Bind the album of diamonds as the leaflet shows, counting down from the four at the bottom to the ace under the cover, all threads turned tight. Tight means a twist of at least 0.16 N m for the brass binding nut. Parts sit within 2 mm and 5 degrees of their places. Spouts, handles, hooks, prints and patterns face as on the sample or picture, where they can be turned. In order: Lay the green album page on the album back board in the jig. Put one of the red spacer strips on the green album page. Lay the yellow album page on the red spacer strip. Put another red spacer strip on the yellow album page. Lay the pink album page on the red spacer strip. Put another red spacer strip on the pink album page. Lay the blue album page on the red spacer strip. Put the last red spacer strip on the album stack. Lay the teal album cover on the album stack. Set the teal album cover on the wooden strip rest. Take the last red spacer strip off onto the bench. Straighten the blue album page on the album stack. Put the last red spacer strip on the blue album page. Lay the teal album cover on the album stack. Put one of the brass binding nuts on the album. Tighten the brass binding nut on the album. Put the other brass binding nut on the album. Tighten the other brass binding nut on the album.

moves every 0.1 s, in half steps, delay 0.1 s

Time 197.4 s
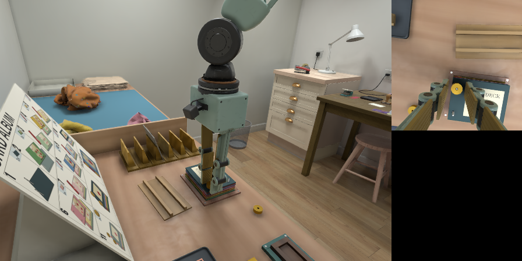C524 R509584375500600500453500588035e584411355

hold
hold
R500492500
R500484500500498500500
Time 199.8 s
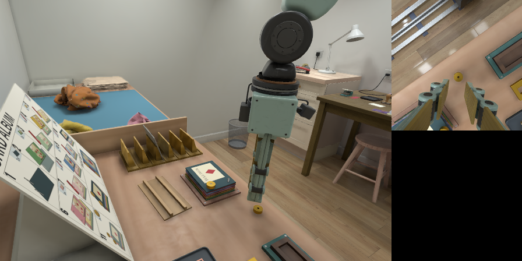C524 R537582364499600501486500401036e595395349

R512522494500474497500
R508520496
R503512500
hold
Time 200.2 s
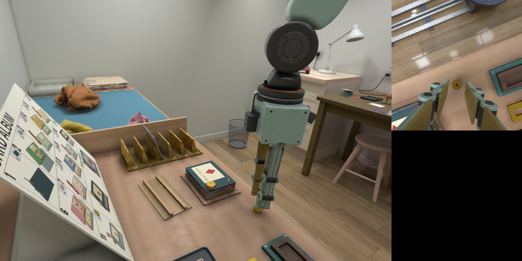C524 R539586363500600500498500400036e594397349

hold
hold
R500510500500494500500
R500518500500488500500
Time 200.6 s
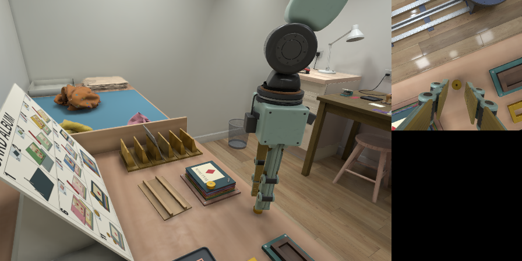C524 R539586363500600500498500400036e593397349

R499530502500480500500
R499532502500476500500
R500528500500480500500
R500518500500486500500
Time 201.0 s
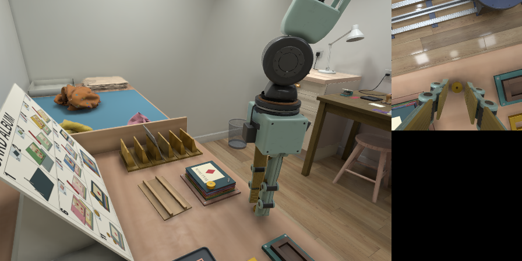C524 R539592363501600500513500401036e589402350

hold
R500504500
hold
R500500500502500501482
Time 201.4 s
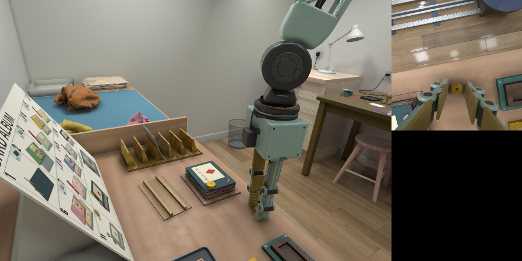C524 R539593363501600500516500401036e589403351

hold
hold
hold
hold
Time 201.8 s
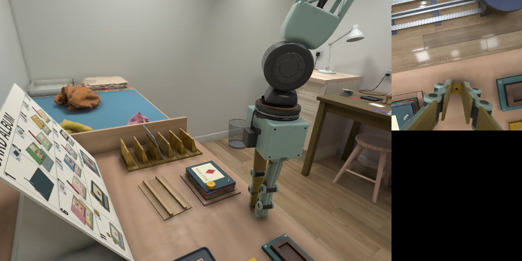C524 R539593363500600501516501401022e589402350

hold
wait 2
R500494500
R500486500
R500474500498492499500
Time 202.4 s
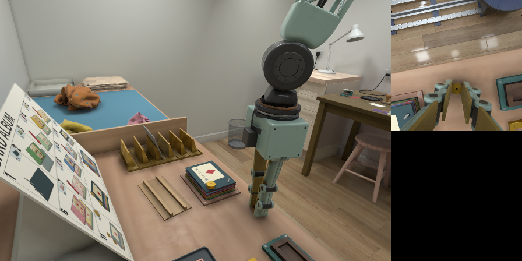C524 R539593363500600501516501401021e589402350

R500464500498478499500
R498460503500454500500
R495462506500434500500
R492470511500424500500
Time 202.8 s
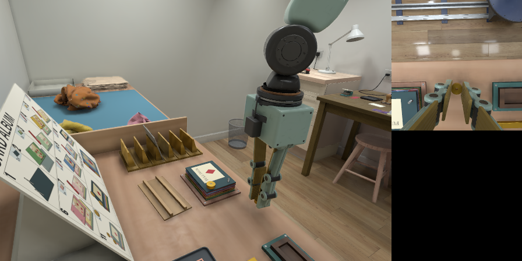C524 R538585364499600501545501411021e594397350

R488474513500422497500
R485480517500422500500
R483486520500422500500
R482490524500422500500
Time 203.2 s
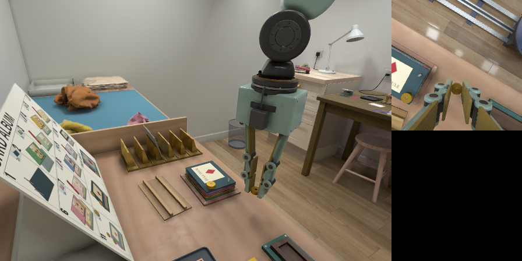C524 R536580366500600500582500442021e595395350

R481490523500422500500
R481490523500420500500
R481490523502422501500
R481490523502422501500
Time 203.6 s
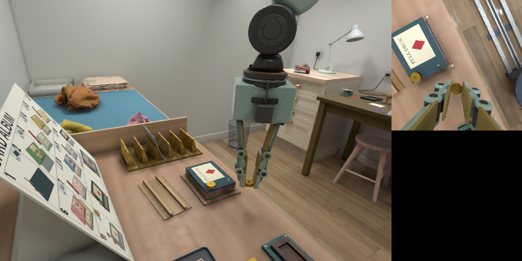C524 R532578371500600500600500495021e595396353

R481490523502422501500
R481488523502422501500
R481490523502422501500
R484490523500422500500
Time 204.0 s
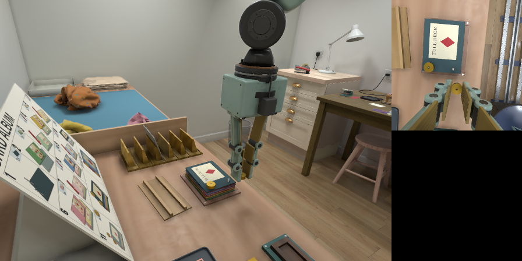C524 R528576376500600500587500549021e595396355

R481492523500424500500
R483496520500436500500
R488502513502454501500
R494508508502476501500
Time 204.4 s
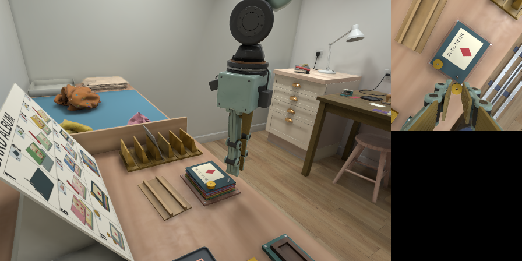C524 R525575380500600500553500585021e595398358

R498512503
R500510500500498500500
hold
hold
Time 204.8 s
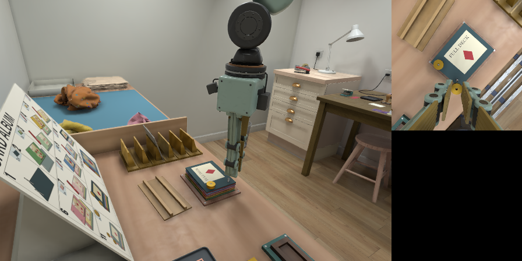C524 R524577381500600501547500588021e594399358

hold
R499502502
R495506504
R491512506
R488516506
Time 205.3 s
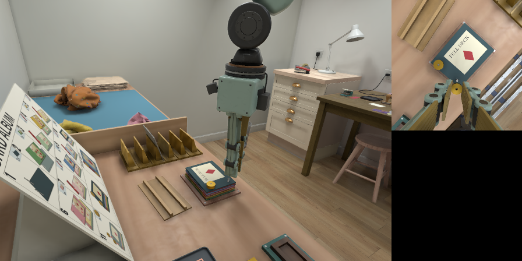C524 R524577381500600501547500588021e593400358

R491516506
R495514504
R499512502
R500512500
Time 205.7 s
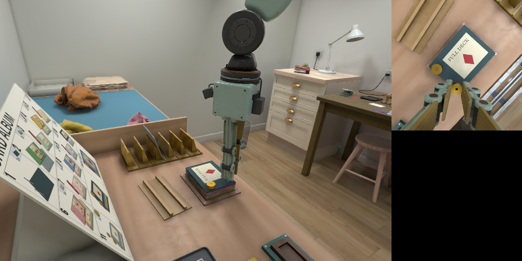C524 R522580382500600500547500588021e591403360

R500512500
R500512500
R500510500
R500506500
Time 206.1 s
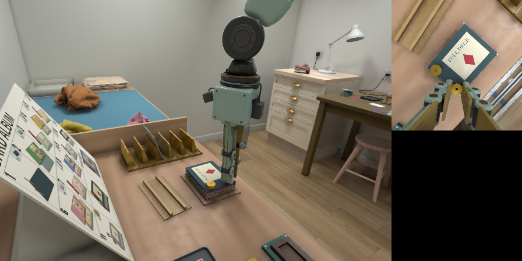C524 R522583382500600500547500588021e590404360

hold
hold
R500502500500534500500
R500502500500568500500
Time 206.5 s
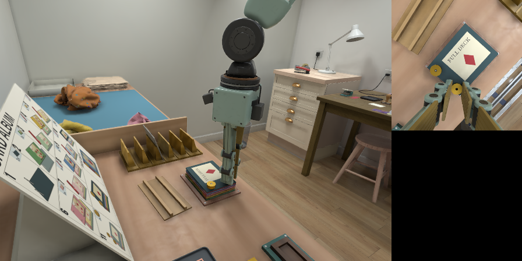C524 R522584382500600500548500588021e590405360

R500502500500586500500
R500502500500586500500
R500502500500586500500
R500502500500584500500
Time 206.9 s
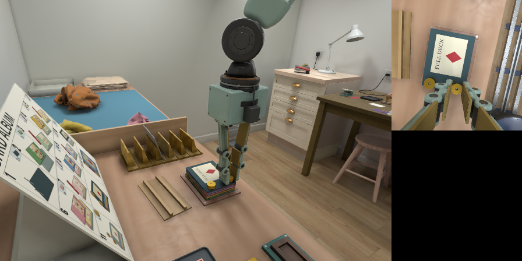C524 R522584382500600500589500545021e590405360

R500502500500584500500
R500502500500586500500
R500502500500586500500
R500502500500584500500
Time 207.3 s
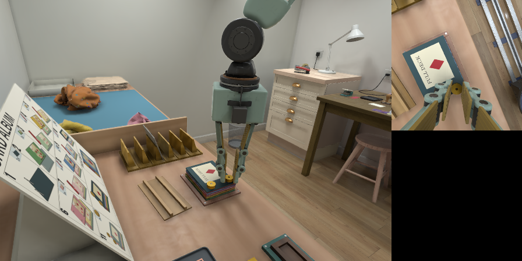C524 R522584382500600500599500486021e590405360

R500502500502584501500
R500502500502586501500
R500502500500586500500
R500502500499584502500
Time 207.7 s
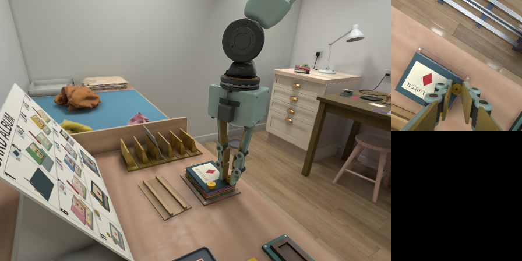C524 R522584382500600501574501432021e590405360

R500502500499584502500
R500502500500584500500
R500502500500584500500
R500502500500584500500
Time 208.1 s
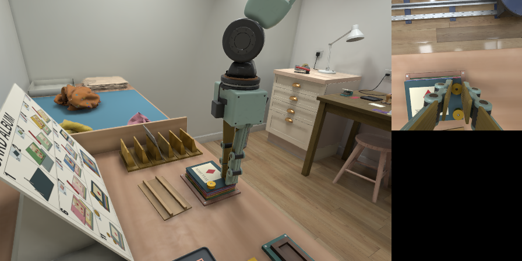C524 R522584382500600500522500403021e590405360

R500502500500584500500
R500502500500584500500
R500502500500584500500
R500502500499584502500
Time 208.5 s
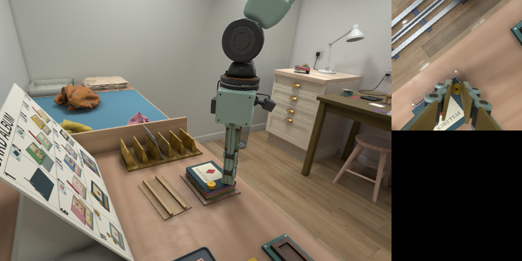C524 R522584382500600501463501407021e590405360

R500502500500584500500
R500502500500584500500
R500502500500584500500
R500502500499584502500
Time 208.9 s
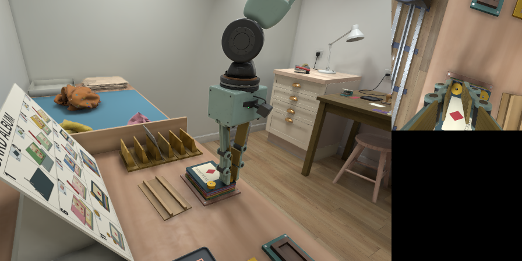C524 R522584382500600501417501445021e590405360

R500502500499584502500
R500502500500584500500
R500502500500584500500
R498502499500584500500
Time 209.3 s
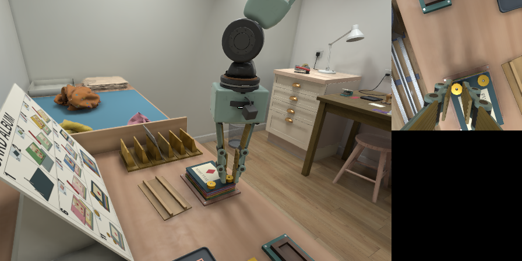C524 R522584382500600500400500502021e590405360

R500502500499584502500
R500502500500584500500
R500502500500584500500
R498502499500584500500
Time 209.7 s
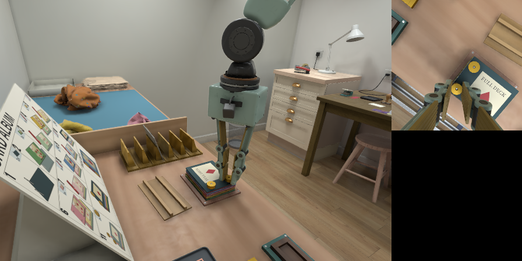C524 R522584382500600500419500558021e590405360

R500502500502584501500
R500502500502586501500
R500502500500586500500
R500502500499584502500
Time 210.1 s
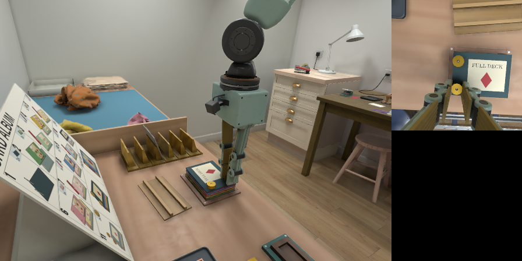C524 R522584382500600501467499594021e590405360

R500502500499580502510
R500502500500554500509
hold
hold
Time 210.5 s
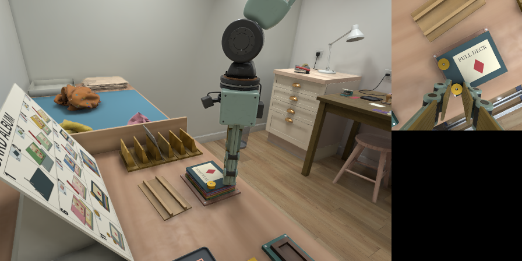C524 R522584382500600500513500599030e590405360

R500498500500496500500
R500498500500470500500
R500500500500438500500
R500500500500418500500
